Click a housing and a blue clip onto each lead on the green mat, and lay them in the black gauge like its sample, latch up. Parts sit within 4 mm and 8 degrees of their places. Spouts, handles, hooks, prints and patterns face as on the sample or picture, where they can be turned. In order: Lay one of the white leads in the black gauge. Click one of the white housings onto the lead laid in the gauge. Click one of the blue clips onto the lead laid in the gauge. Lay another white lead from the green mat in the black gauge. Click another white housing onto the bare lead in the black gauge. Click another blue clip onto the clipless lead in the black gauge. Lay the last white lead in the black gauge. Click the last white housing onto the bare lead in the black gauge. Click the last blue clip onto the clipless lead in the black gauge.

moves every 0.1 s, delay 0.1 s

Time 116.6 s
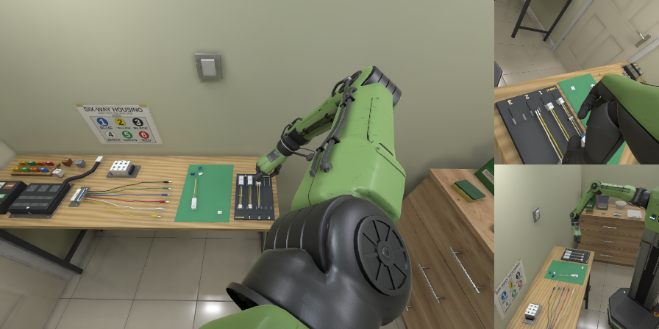C548 R516655375490599508415495447015t517524606i518565607m506544573r490540565e557551347 E445548

R473485490499482501500t500504501
R473484489499482501500t500501500i500499500
R474483489499481501500t500503499i501496499m500500499r500500499
R475484488499481501500t500500499i500499500m500500501r501500500
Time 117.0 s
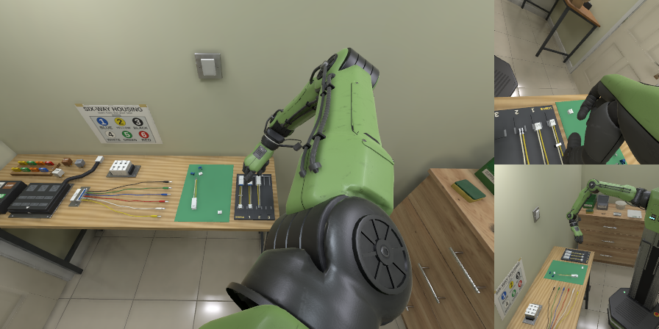C548 R505648370487599503433493426011t517527606i518564608m506544574r490540566e545545351 E445548

R474484489499482501500t500503499i500497499m500500499r500500499
R474483489499482501500t500501500i499502500m500500501r500500501
R474483489499481501500
R475483488500481501500
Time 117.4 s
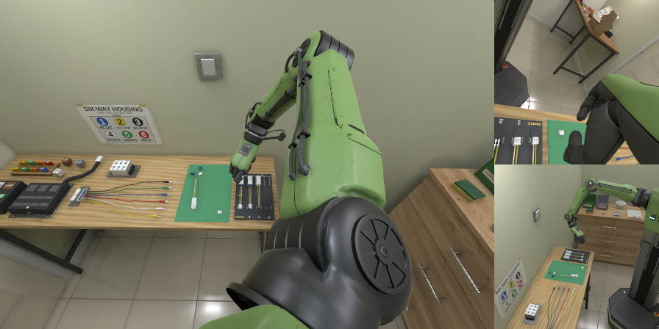C548 R493641365486599498456492411009t517529606i518564607m506543574r490540566e532538353 E445548

R475482487500482501500
R476482487500482501500
R476482487500482501500
R476482487500482501500
